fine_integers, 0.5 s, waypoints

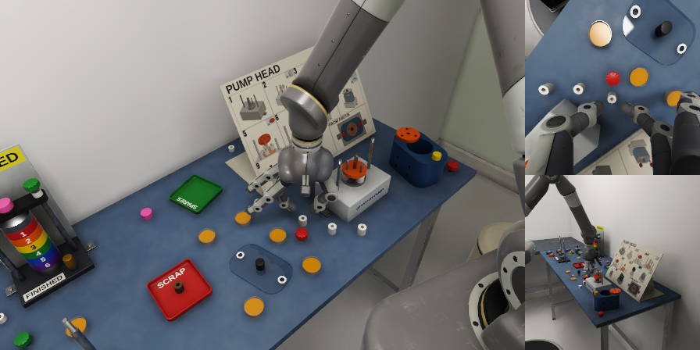R 513 64 63, 1 3 -100, 50 86 4, 27, tips 0 -26 176, 30 116 165, 0 24 178, -30 125 157. Base. Camera -13 329 703, 70 -23 -68, -37 -92 -7
51267,6402,6322,8178,30281,553,2748,0,-2639,17568,3034,11574,16458,0,2438,17797,-3034,12490,15661,0,0,0

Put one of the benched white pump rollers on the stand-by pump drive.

51268,6402,3056,8189,30277,555,2754,0,-2686,17580,3034,12162,15926,0,2414,17806,-3034,12500,15651,-21,0,2
